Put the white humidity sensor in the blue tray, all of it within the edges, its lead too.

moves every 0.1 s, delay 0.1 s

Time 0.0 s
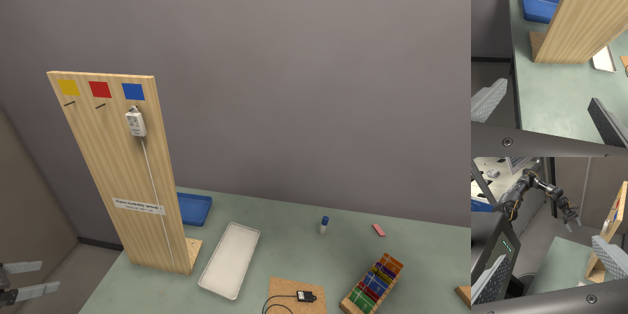C533 R515490310420555477466489593110e610498294 L388632321552565556582480447110e340562224

hold
B500500503
B500500513
B500500526
L499500499 B500500539
B500500550
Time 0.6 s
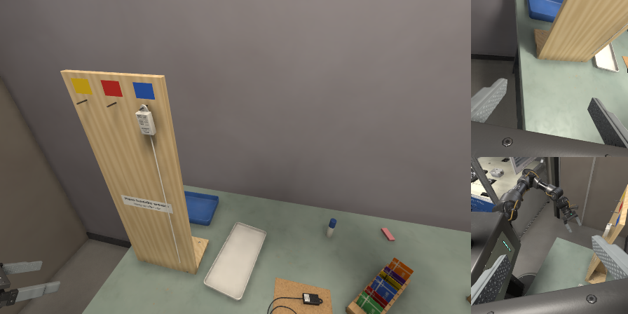C533 R515490310420555477466489593110e611498292 L388631321551565556582480447110e340562226

L498500499 B500500560
R498500499 L498500499 B500500569
B500500574
B500500579
L500500499 B500500579
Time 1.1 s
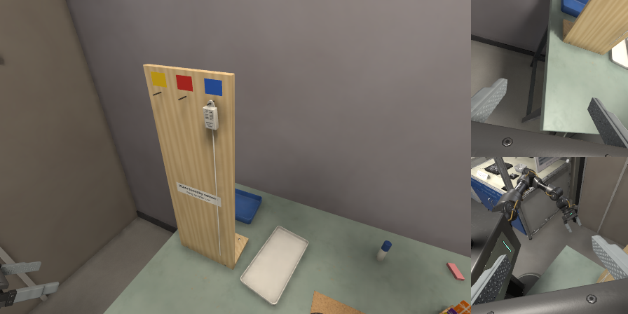C533 R515490310420555477466489593110e612498291 L388632320552565556582480447110e341562228

B500500580
B500500577
B500500572
B500500563
B500500554
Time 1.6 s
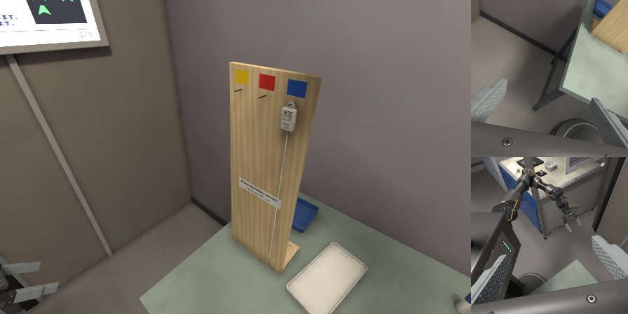C533 R515490310420555477466489593110e612498292 L388632320552565556582480447110e341562228

L501499501 B500500544
R502500500 L502499501 B500500532
B500500519
hold
R503499500 L502500501
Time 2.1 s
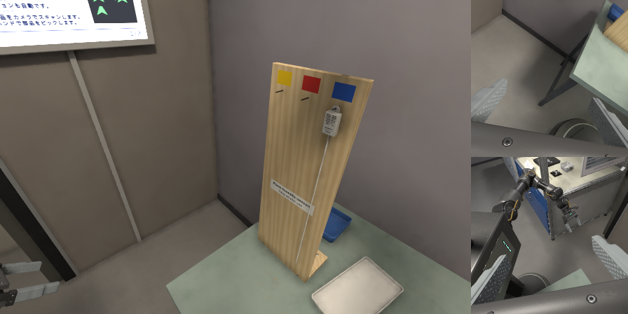C533 R515490310420555477466489593110e611498294 L388632321552565556582480447110e341562225

hold
R501500500
hold
L499500500
hold
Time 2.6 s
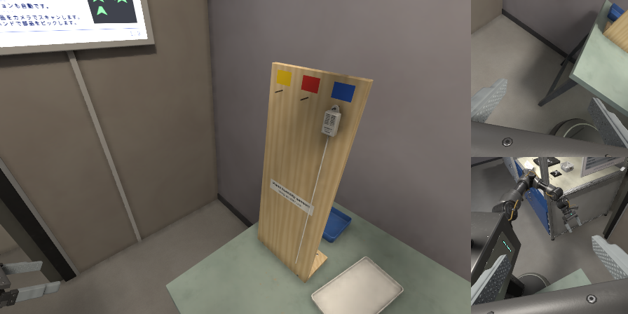C533 R515490310420555477466489593110e610498294 L389632321552565556582480447110e340562224

hold
hold
R502507503504501495500
R503516507509501490500
R504524510513501484500
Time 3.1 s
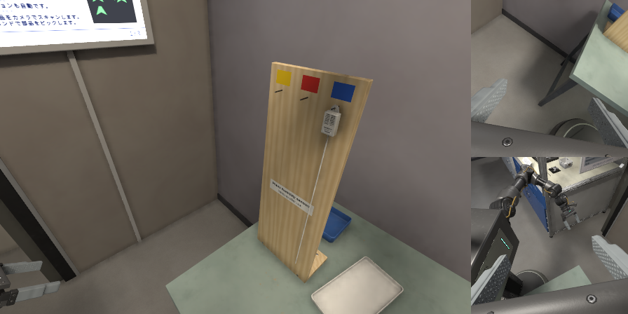C533 R516491311422559479466487593110e610497292 L388632321552565556582480447110e340562224

R506529512516501479500
R508531514517502476500
R509531515517501475500
R510531516517501475500
R511531516517500475500
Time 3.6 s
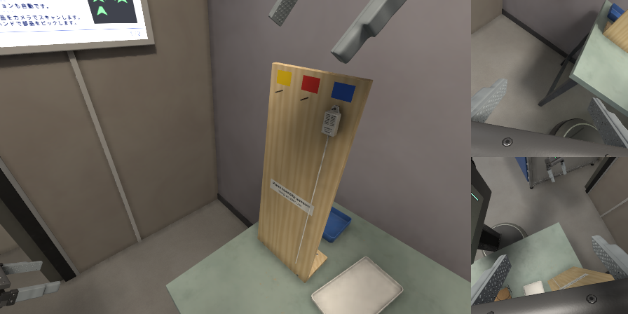C533 R519506318450586501460476588110e599480278 L388632321552565556582480447110e341562225

R512531516516500474500
R512530516515500473460
R511528515514500473460
R510528515514499472460
R510528515513499472462
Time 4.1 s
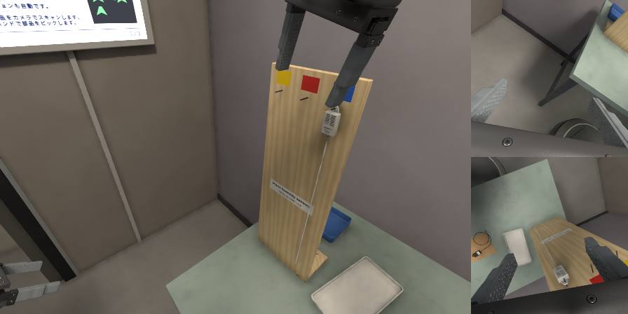C533 R525522326493596525448474581085e581470268 L388632321552565556582480447110e340562225

R510527515512500472500
R511526515511500472500
R511525514510500472500
R509524513509500472500e442505496
R508522512508501474500e440509495
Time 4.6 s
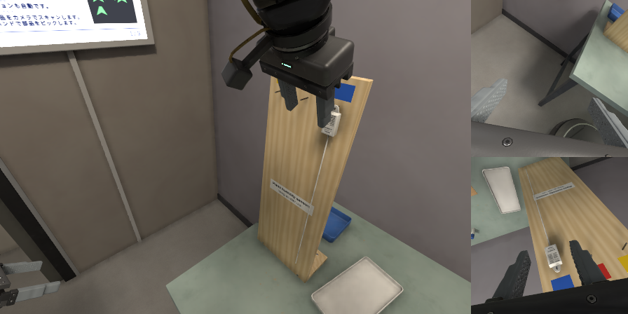C533 R531535334538582543437488577054e557469267 L388632321552565556582480447110e340562224

R507518510507501478500e449512499
R505513507505501484500
R504507504503501491500
R503503501501500497500
hold
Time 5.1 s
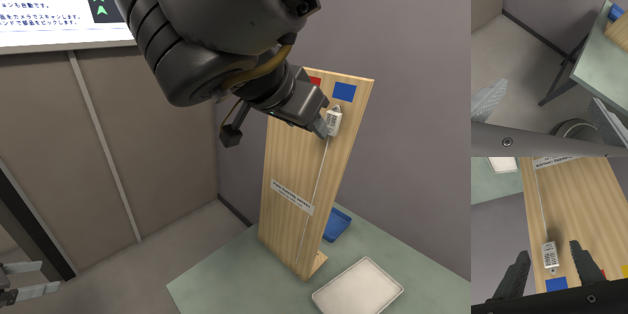C533 R533542337560563549437500578054e535473266 L389632321552565556582480447110e341562224

hold
R506501503
R513503508
R522506513
R527507516
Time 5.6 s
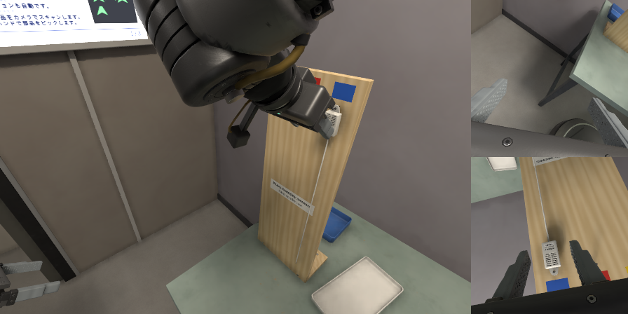C533 R537543340560563549437500577054e537473268 L389632321552565556582480447110e341562225

R526506516
R520505513
R514503510
R510502508
R506501505
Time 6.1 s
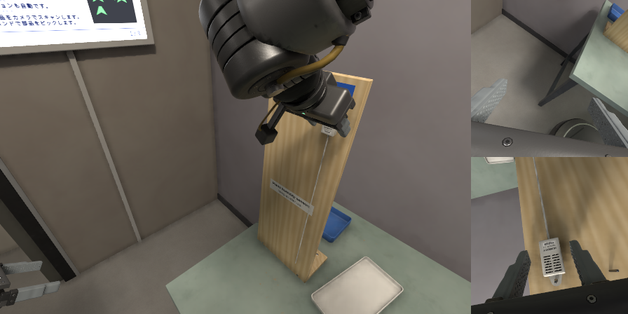C533 R547546346560563549437500577054e545474274 L388632321552565556582480447110e340562224

hold
hold
R500499499500500500460
R500499499500500500460
R500500500500500500460
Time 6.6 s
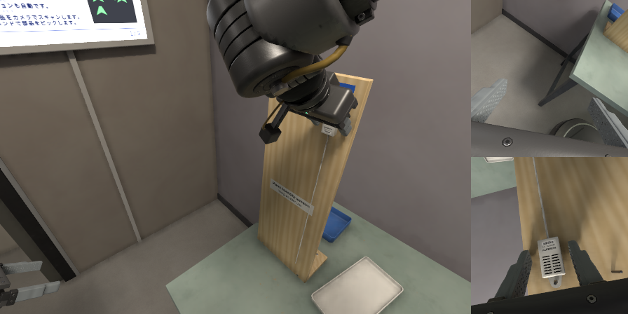C533 R548546347560563549437500577043e546474275 L388632321552565556582480447110e340562224

R500500500500500500464
hold
hold
hold
hold
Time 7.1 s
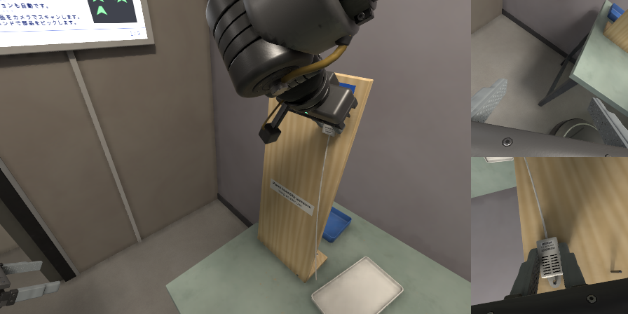C533 R548546347560563549437500577026e546474275 L388632321552565556582480447110e340562224

hold
hold
R499499499
R497499497
R494499494
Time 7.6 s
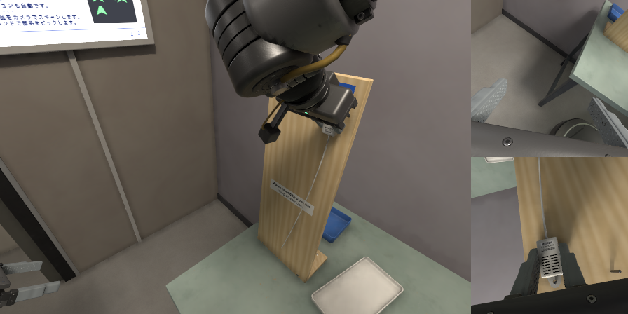C533 R548546347560563549437500577026e546474275 L388632321552565556582480447110e340562224

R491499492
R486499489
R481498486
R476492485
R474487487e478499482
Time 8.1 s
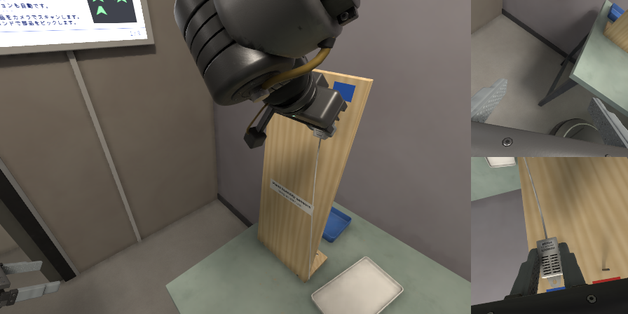C533 R541545342560563549437500577026e542473272 L388632321552565556582480447110e340562224

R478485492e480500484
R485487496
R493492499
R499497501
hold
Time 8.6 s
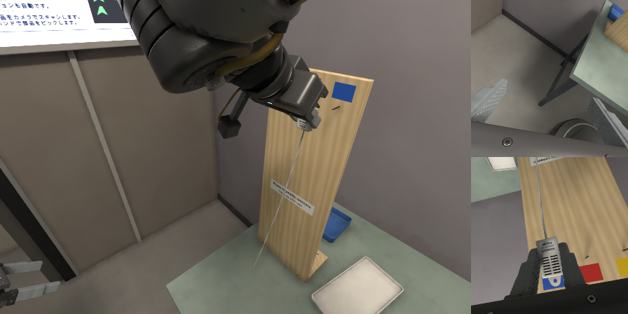C533 R533539339560563549437500577026e534473265 L389632321552565556582480447110e341562225

hold
hold
hold
hold
hold
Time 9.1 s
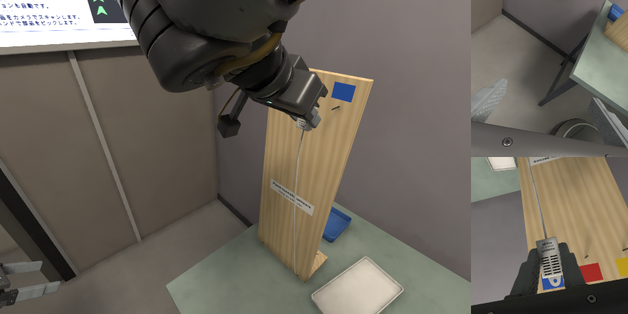C533 R533539339560563549437500577026e534473265 L388632321552565556582480447110e341562224

hold
hold
hold
hold
hold
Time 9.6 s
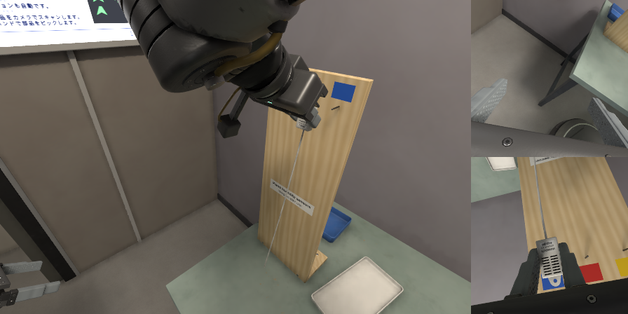C533 R533539339560563549437500577026e534473265 L388632321552565556582480447110e341562224

hold
hold
hold
hold
hold
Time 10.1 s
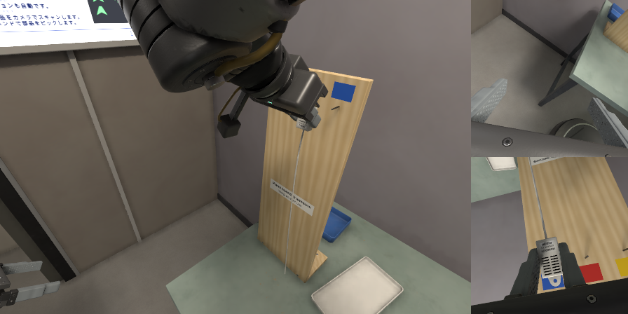C533 R533539339560563549437500577026e534473265 L388632321552565556582480447110e341562224

hold
hold
hold
hold
hold
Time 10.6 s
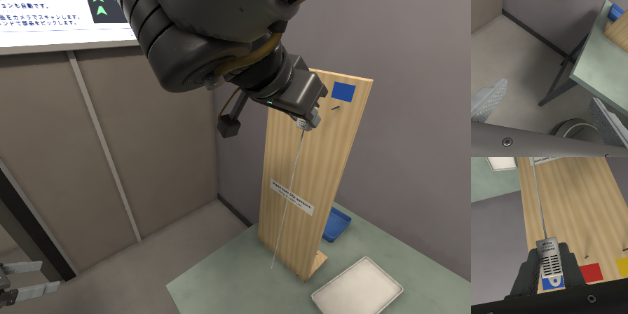C533 R533539339560563549437500577026e534473265 L388632321552565556582480447110e341562224

hold
hold
hold
hold
hold
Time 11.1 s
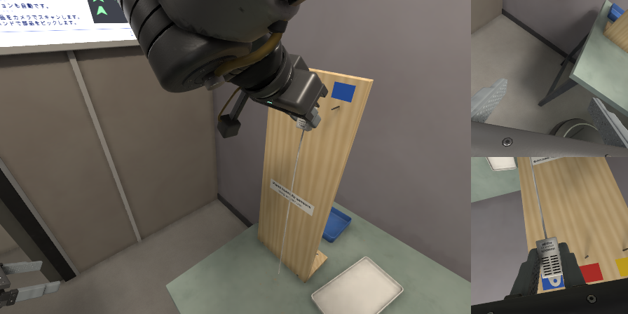C533 R533539339560563549437500577026e534473265 L388632321552565556582480447110e341562224

hold
hold
hold
hold
hold
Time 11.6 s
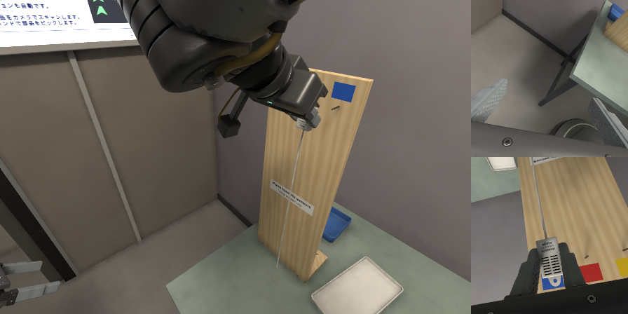C533 R533539339560563549437500577026e534473265 L388632321552565556582480447110e341562224

hold
hold
hold
hold
hold
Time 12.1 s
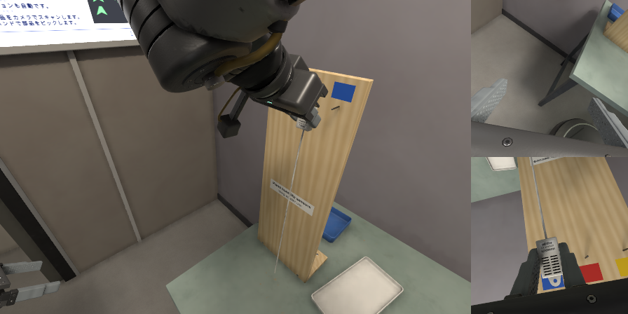C533 R533539339560563549437500577026e534473265 L388632321552565556582480447110e341562224

hold
hold
hold
hold
hold
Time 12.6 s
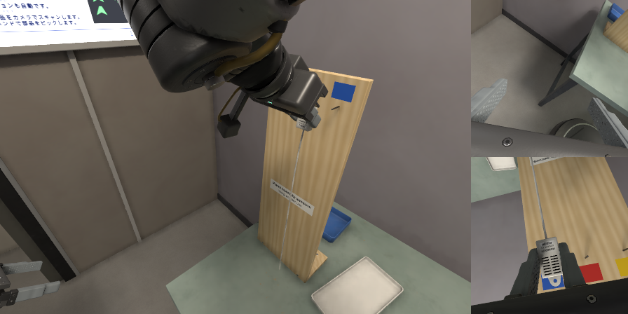C533 R533539339560563549437500577026e534473265 L388632321552565556582480447110e341562224

hold
hold
hold
hold
hold
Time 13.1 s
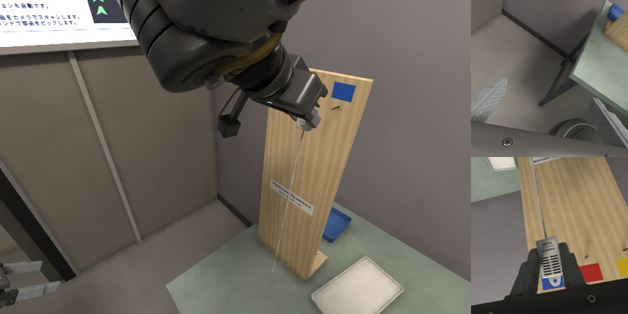C533 R533539339560563549437500577026e534473265 L388632321552565556582480447110e341562224

hold
hold
hold
hold
hold
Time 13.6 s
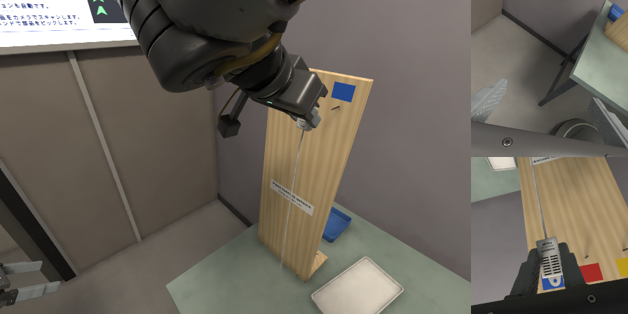C533 R533539339560563549437500577026e534473265 L388632321552565556582480447110e341562224

hold
hold
hold
hold
hold
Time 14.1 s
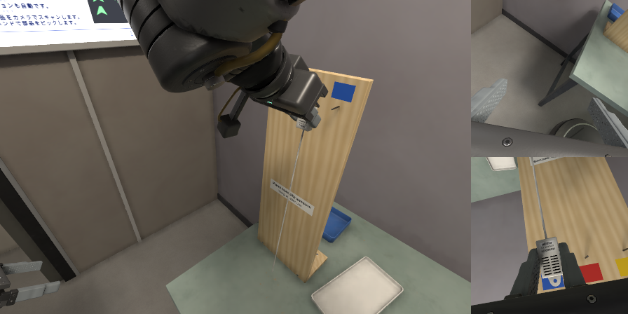C533 R533539339560563549437500577026e534473265 L388632321552565556582480447110e341562224

hold
hold
hold
R501500499501499504500
R502501498503497509500
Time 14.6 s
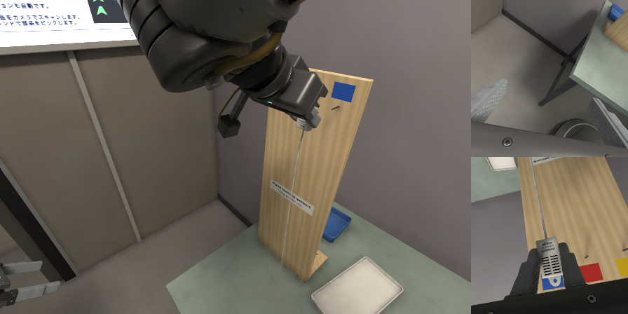C533 R532539339560563549437500577026e534473265 L388632321552565556582480447110e341562224

R504501497504495515500
R505501495504494519500
R507501492503493524500
R507501490502493527500e586498507
R508500489501494529500e592508510
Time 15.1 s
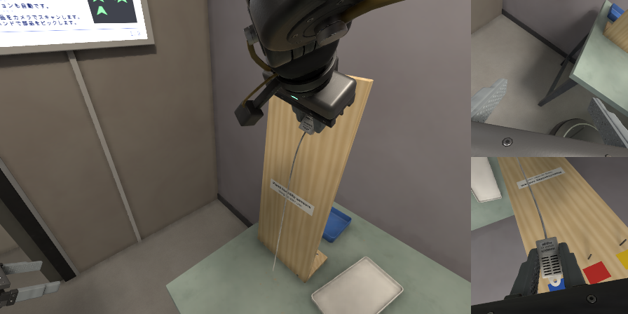C533 R534540336532575558434474570026e558468265 L388632321552565556582480447110e341562224

R510501488500495529500e592519514
R512501486498496529500e589527511
R513500484497496528500e585537510
R514500483495497528500e582547510
R516500482493499529500e576554506
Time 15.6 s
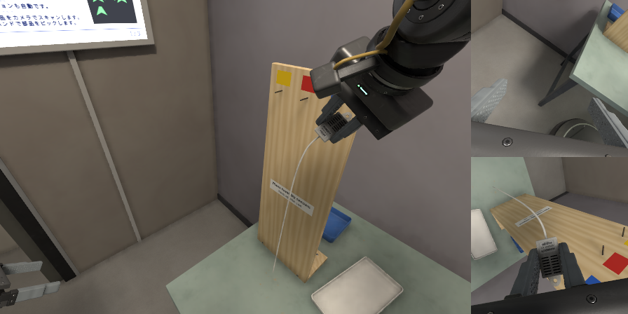C533 R540540329486580558450444566026e604478270 L388632321552565556582480447110e340562224

R518500483491500528500e568558501
R521499483489502527500e560560496
R523499484488504526500
R526499486486506525500
R528499490485508523500
